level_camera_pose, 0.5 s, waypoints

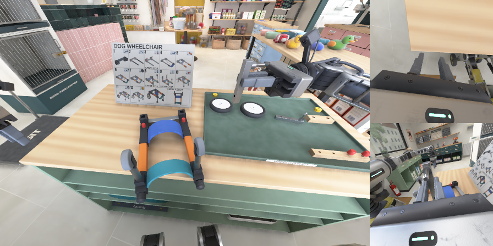R 148 138 301, -99 1 -10, -10 0 99, 15. L -509 301 247, 0 100 0, 96 0 -27, 37. Base. Head -7 43. Camera 406, 0 69 73, 100 0 0
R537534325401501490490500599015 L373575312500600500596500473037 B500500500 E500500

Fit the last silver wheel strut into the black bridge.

R537534325401501490490500599000 B500500468
